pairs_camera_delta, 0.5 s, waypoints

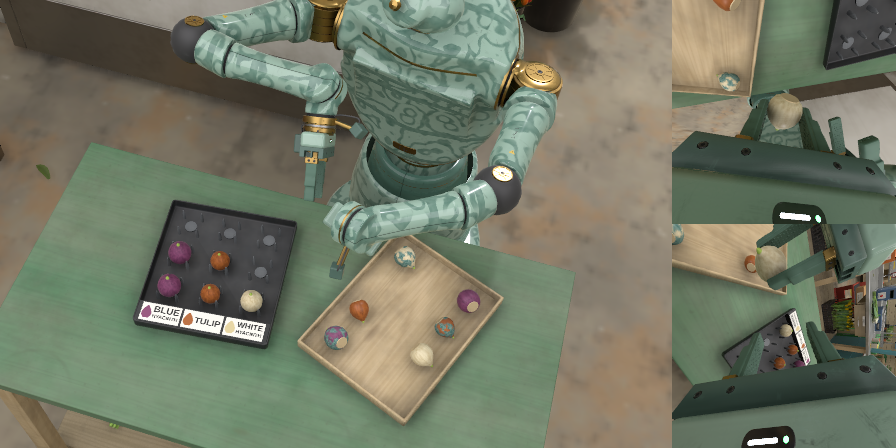R -44 -61 1839, -10 99 14, -19 12 -97, 60. L 31 13 1829, -3 4 100, -81 -59 0, 43. Base. Camera 1739, 3 -53 -85

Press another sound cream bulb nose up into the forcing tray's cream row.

R: position x=+43 y=-2 z=-14 rotation rx=-1.5 ry=-16.3 rz=-6.3 | L: position x=-25 y=-21 z=-4 rotation rx=+6.6 ry=+0.6 rz=-10.6 grip=-7 | base forward=+0 left=+0 turn_left=+0.0
